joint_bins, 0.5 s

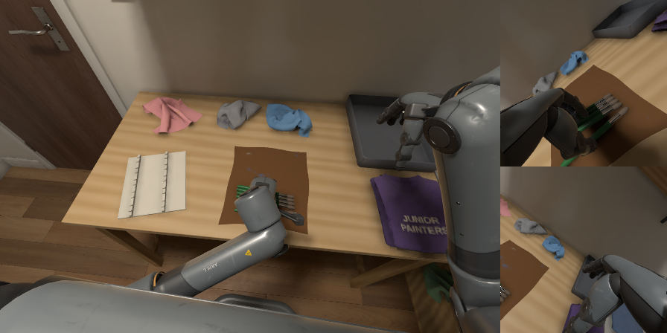R joints 17 31 -6 144 27 -115 34, 462 -230 308, 0 0 -100, 100 0 0, 96, tips 17 -13 122, 29 106 123, 6 107 125, -18 107 121. L joints 0 15 -55 115 -22 -81 56, 417 4 44, 0 0 -100, -100 2 0, 40, tips 17 -19 124, 26 -75 125, 6 -75 125, -15 -75 121. Torso joints 666. Base. Head 8 55. Camera 121 10 650, 57 8 -82, 14 -99 0

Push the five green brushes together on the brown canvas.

128 128 128 128 128 128 128 255 128 128 128 128 128 128 128 128 128 128 128 128 129 127 129 128 128 127 128 106 128 128 128 128 128 128 128 128 128 128 128 128 128 128 128 128 128 128
